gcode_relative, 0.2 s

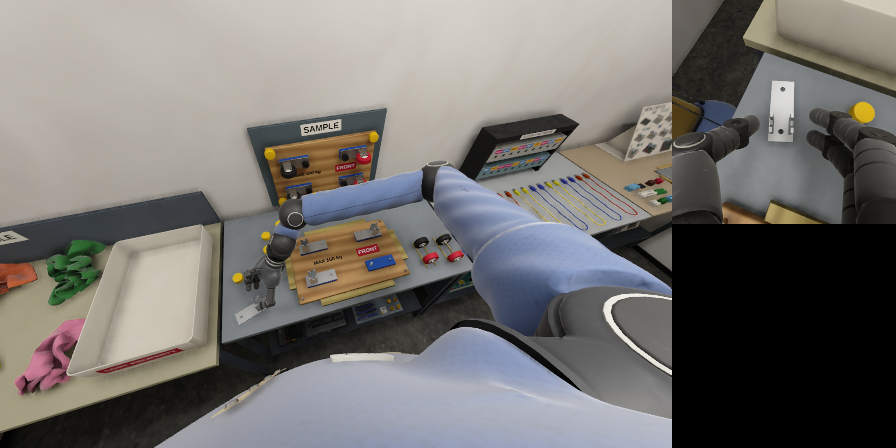R 466 190 86, -19 51 -84, 93 36 1, 59, tips 0 -41 177, 15 40 178, -15 40 178. Camera 130 -19 865, 60 -13 -79, -22 -98 0

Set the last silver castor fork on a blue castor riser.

G91 G1 X-4.7 Y4.1 Z-6.5 A-0.1 B0.0 C0.5 S58.9
